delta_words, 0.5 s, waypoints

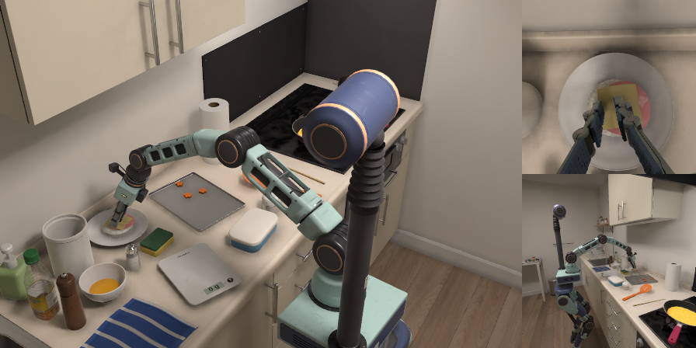R -460 1140 1478, -43 89 12, 27 0 96, 20. Base. Camera 1194, 0 55 84, 100 0 0

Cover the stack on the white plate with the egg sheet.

R right 22 up 46 near 11 tipaway 0 open 23 B500500500
